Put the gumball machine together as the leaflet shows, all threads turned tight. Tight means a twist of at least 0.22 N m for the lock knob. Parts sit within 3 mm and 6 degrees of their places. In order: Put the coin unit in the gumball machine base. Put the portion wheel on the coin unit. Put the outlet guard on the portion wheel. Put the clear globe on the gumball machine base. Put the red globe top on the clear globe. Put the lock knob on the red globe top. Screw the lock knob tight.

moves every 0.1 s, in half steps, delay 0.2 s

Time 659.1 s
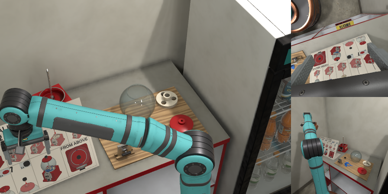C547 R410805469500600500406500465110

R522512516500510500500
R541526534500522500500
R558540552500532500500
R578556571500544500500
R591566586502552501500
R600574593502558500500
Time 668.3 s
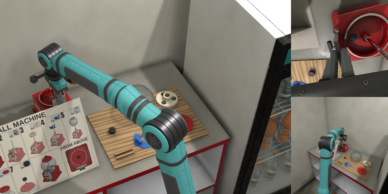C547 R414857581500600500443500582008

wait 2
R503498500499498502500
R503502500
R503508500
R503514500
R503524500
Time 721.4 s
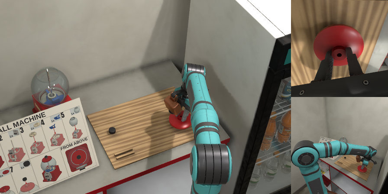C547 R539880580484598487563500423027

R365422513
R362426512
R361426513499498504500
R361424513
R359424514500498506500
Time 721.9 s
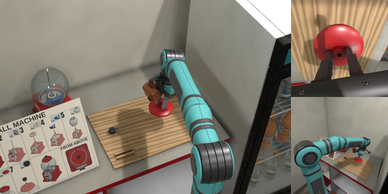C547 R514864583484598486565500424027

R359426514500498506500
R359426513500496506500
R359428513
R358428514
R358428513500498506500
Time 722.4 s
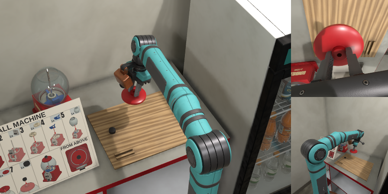C547 R485849586482597486566501425027

R358428512
R359428513500498508500
R358428514500498508500
R358428514500498508500
R358430514
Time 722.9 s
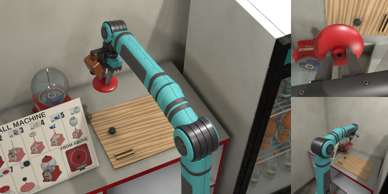C547 R455834589480597486567503426027

R358434513499498504500
R356442514500496500500
R355450516500496497500
R362462513501496493500
R376478512501496490500
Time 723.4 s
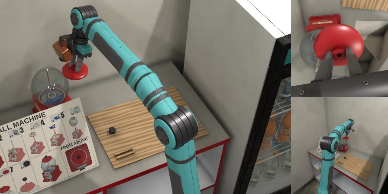C547 R426821593478596486569505427027

R403494509501496490500
R436506505500496492500
R466510503
R489506500
hold
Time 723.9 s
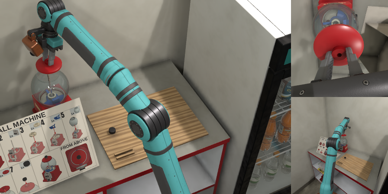C547 R404819595485598486571500429027

hold
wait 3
R504496499
R506496500
hold
hold
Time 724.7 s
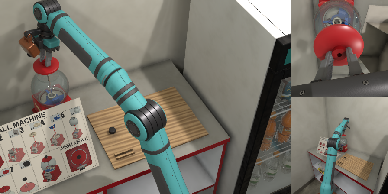C547 R402820595485598485571500430027

hold
R503502497
R503510497
R503524497
R504534499
R504532499
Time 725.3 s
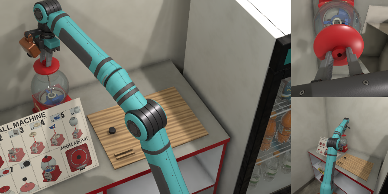C547 R403821595485598485571500430027

R504524499
R503512497
hold
hold
R503496500
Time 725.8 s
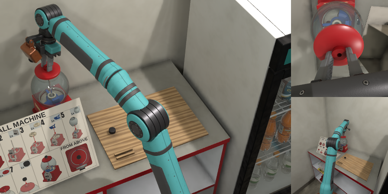C547 R403827595485598485571500429027

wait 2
R503498500
R501500499497500500500
R501504499
R504508499
R504514499
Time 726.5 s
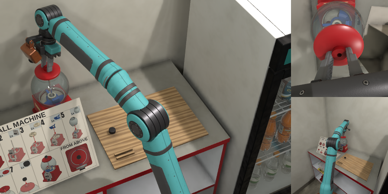C547 R403828595485598484571499430027

R504518499
R504518499
R503514500
hold
R503502500
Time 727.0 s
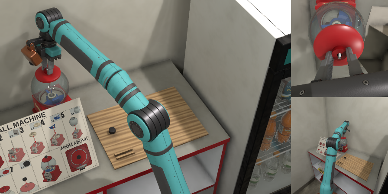C547 R403831595485598484571499430027

hold
hold
R503498497500500500519
hold
hold
hold
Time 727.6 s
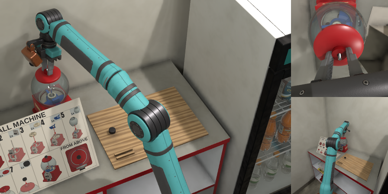C547 R403832595485598484571499430040

hold
R503486500
R504474499
R510456499501500501500
R521444496503496503500
R550450493506488506500
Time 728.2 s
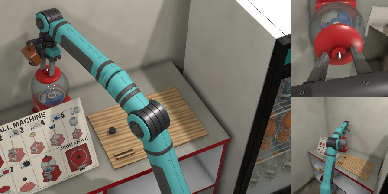C547 R403830595485598484571499430046

R581468488507480510500
R611498480507472510500
R628524469505468512500
R630552463504464507500
R628570457501460504500
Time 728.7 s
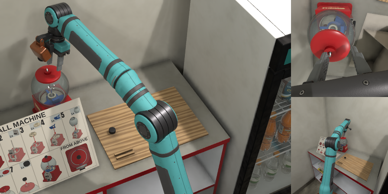C547 R416824593482597486579506438046

R621584458498458501500
R615590458498458501500
R612598459498458501500
R605602457502458499500
R600606453505458496500
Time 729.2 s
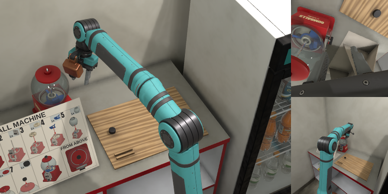C547 R441840585483597481593509463046

R591608448510458493500
R586612444516458488500
R578612443520460487500
R563606447521466488500
R548594456518474489500
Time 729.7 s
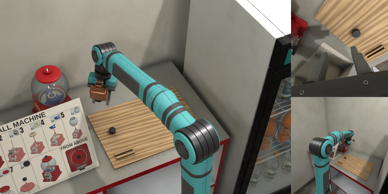C547 R460863575493598483600506493046

R530572470512482492500
R517550483
R509526493504496498500
hold
R502500498
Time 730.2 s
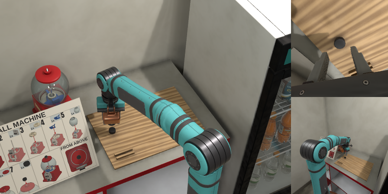C547 R468880568501600492600500509046

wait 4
R500498500
hold
hold
R500498498
hold
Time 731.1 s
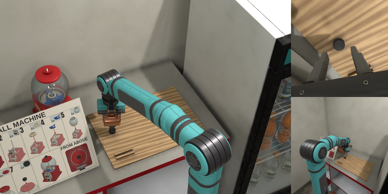C547 R468881568501600493600500509046

hold
R500508498500496500500
R500522498500492500500
R500542498500488500500
R502556498500486500500
R502556498
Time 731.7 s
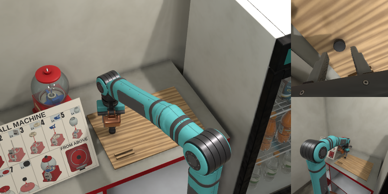C547 R468884568501600493599500513046

R502544498500494500500
R502526498
hold
hold
hold
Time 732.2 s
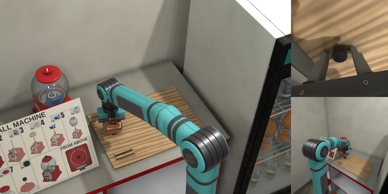C547 R468893568501600493598500517046

R500498498500500500460
R500498498500500500460
R500498498500500500464
hold
R502496500
R502486500
R500472500
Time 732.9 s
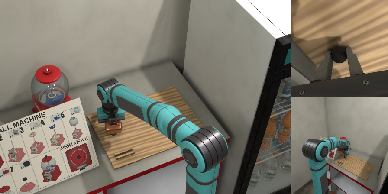C547 R468893568501600493598500517028

R498444502
R491420506500500502500
R474396518495500505500
R458380533493498507500
R443372545488498508500
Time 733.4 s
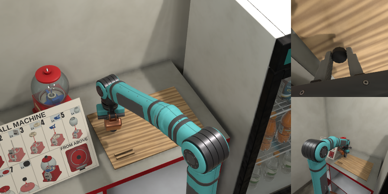C547 R467884569501600493598500517028

R436372550488500510500
R430372550490500510500
R424374547492502509500
R417376544
R410382539499504504500
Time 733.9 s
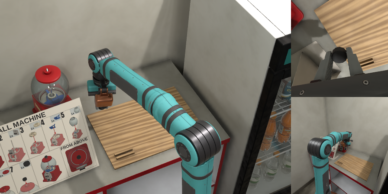C547 R453855579495599485598508518028

R400388536504506503500
R395392533506508503500
R388398531508510501500
R382404531510510499500
R378414534509510495500
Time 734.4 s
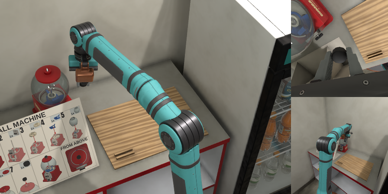C547 R433832587493599487599509514028

R379424534509508493500
R388442534505504490500
R403460529503502488500
R430482520
R457500512501500492500
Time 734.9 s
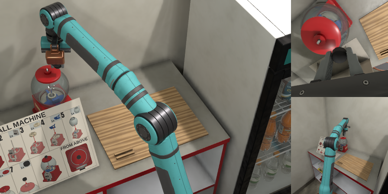C547 R411819593497600492599504509028

R482506504
R494504501502500498500
hold
hold
hold
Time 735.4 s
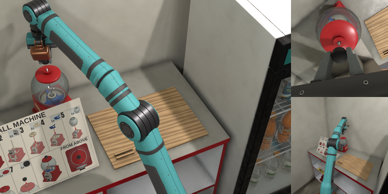C547 R403819595501600493600500509028

hold
hold
R504496500
hold
R506496499
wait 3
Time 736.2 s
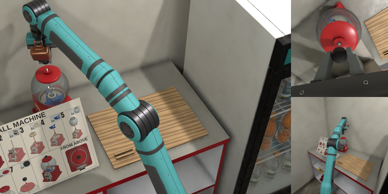C547 R403819595501600493600500509028

hold
R502510500
R502522500
R502530498
R504530498
R504522498500500502500
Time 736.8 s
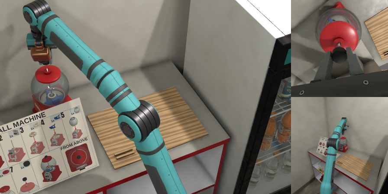C547 R403821596501600493600500509028

hold
hold
R502496498
hold
hold
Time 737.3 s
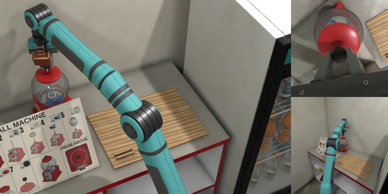C547 R403825595500600493600500509028

hold
R502500498
R502502498
R502506498
R504508498
R504510498
R504510498
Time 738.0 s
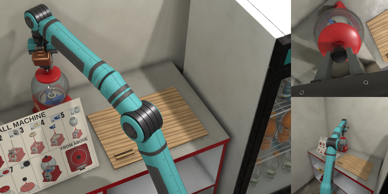C547 R403826595500600493600500509028

R502508498
hold
hold
hold
R504498500500520500500
R504498500500544500500
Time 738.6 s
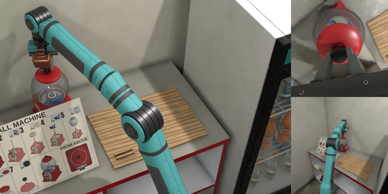C547 R403828595500600493600500509028

R502498500500580500500
R502498500500610500500
R502498500500632500500
R502500501500640500500
R503500501500642500500
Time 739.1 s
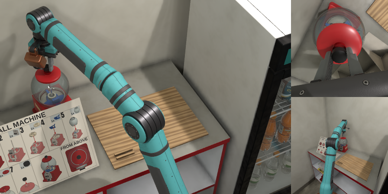C547 R403828595497600494589500455028

R503500500500642500500
R504500501500642500500
R504500502500642500500
R504500501500642500500
R504500500500642500500
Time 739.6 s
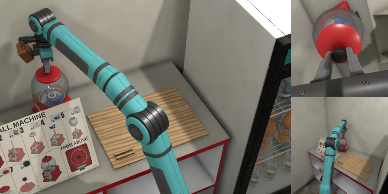C547 R403828596493600499510500400028

R504500502500642500500
R504500501500642500500
R504500500500642500500
R506500500500642500500
R504500501500642500500
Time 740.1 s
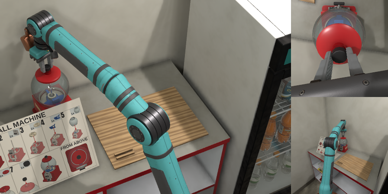C547 R403828596496600506421500439028

R504500500500642500500
R504500499500642500500
R504500500500642500500
R504500499500642500500
R504500499500642500500
